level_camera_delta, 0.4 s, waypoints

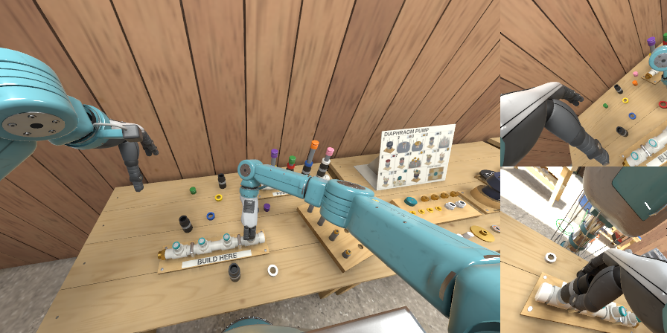R 4 573 289, 0 100 0, -14 0 -99, 33, tips 15 21 124, 21 69 125, 4 70 126. L -239 261 281, 0 100 0, 17 0 -98, 96, tips 15 12 123, 21 -106 124, 4 -106 125. Base. Camera 701, 0 68 73, 100 0 0

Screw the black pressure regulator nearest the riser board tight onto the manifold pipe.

R500500498500606500484t501514497i500491498m500494498 L500500500 B500500500
